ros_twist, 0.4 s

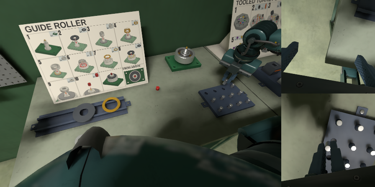R 370 -492 67, 7 -13 -99, -90 -45 0, 10. L 299 353 146, 0 0 -100, 0 -100 0, 110. Base. Head -17 52. Camera 101 -22 466, 59 -18 -78, -29 -96 0

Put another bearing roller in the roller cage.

right_twist: {linear: {x: 0.197, y: 0.041, z: 0.087}, angular: {x: 0.00, y: 0.00, z: 0.00}}
right_gripper: {position: 0.008}
left_twist: {linear: {x: 0.000, y: 0.000, z: 0.000}, angular: {x: 0.00, y: 0.00, z: 0.00}}
left_gripper: {position: 0.110}
cmd_vel: {linear: {x: 0.000, y: 0.000}, angular: {z: 0.000}}
head: {pan: 0.00, tilt: 0.00}
